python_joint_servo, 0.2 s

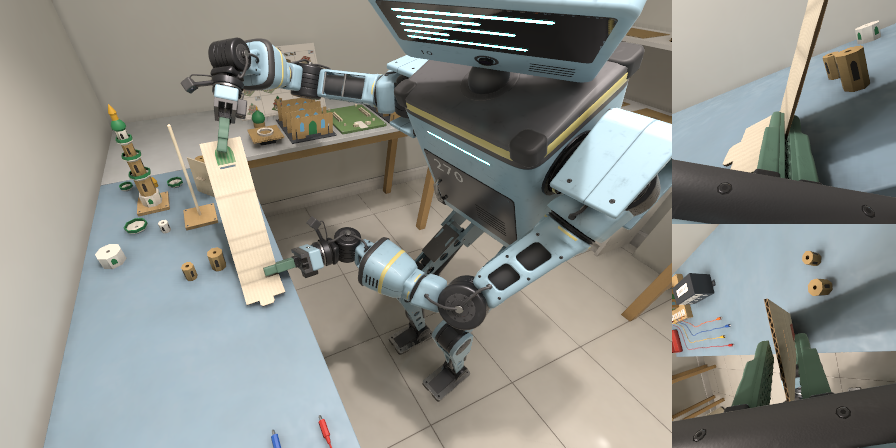R joints 110 64 -55 98 -79 76 47, 581 -309 276, 41 51 -76, -10 -80 -59, 22. L joints 63 -7 -72 75 -61 -64 52, 576 -130 34, 99 -12 0, -10 -81 -58, 2. Torso joints 340. Base. Camera 705 402 626, -39 -65 -65, -86 51 0
right.servo_j([1.928, 1.114, -0.968, 1.713, -1.382, 1.328, 0.826])
right.gripper.move(0.022)
left.servo_j([1.104, -0.129, -1.251, 1.310, -1.064, -1.116, 0.908])
left.gripper.move(0.002)
torso.move(0.340)
base.move(0.000, 0.000, 0.000)

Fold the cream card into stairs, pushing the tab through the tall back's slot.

right.gripper.move(0.001)
left.gripper.move(0.000)
